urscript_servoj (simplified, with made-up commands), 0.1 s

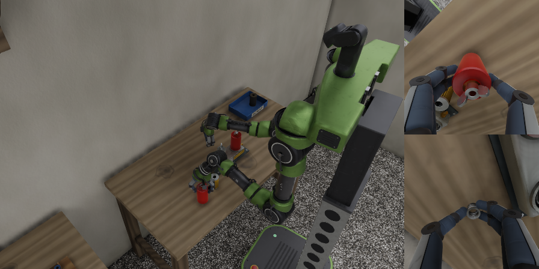R joints -18 24 65 -33 -65 -121, 648 -93 875, 0 1 -100, -84 54 0, 15, tips 0 -15 145, 12 16 146, -12 17 146. L joints -8 -7 110 -30 -76 -132, 465 219 909, 0 0 -100, 77 64 0, 50, tips 0 34 145, 12 -32 146, -12 -33 146. Torso joints 728. Base. Camera -148 1029 2304, 42 -57 -70, -81 -58 -2
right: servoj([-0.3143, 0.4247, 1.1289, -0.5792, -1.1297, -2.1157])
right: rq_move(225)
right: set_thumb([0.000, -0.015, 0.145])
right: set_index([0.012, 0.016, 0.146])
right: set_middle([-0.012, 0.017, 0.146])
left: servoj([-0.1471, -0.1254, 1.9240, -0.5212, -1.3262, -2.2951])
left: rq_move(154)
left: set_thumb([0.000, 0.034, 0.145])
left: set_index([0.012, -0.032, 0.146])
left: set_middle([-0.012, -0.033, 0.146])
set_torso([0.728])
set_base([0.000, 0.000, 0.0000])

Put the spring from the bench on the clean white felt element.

right: servoj([-0.3431, 0.3757, 1.3924, -0.5517, -1.3325, -2.2067])
right: rq_move(254)
right: set_thumb([0.000, -0.008, 0.142])
right: set_index([0.012, 0.011, 0.144])
right: set_middle([-0.012, 0.011, 0.144])
left: servoj([-0.1472, -0.1254, 1.9255, -0.5212, -1.3274, -2.2957])
left: rq_move(184)
left: set_thumb([0.000, 0.014, 0.141])
left: set_index([0.012, -0.015, 0.142])
left: set_middle([-0.012, -0.014, 0.141])
set_base([0.000, 0.000, -0.0002])
